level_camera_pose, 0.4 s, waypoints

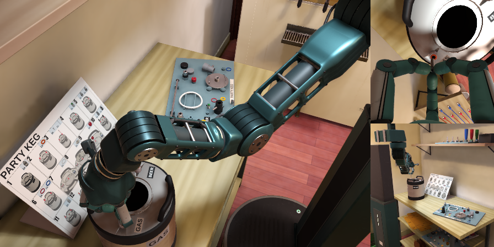R -139 613 321, 1 100 0, 100 0 7, 9, tips 0 -12 136, 11 6 136, -12 7 136. Base. Camera 1705, 0 73 68, 100 0 0
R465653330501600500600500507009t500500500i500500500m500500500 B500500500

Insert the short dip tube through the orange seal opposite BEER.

R466657330500600498600501507000t500501500i496498496m505498496
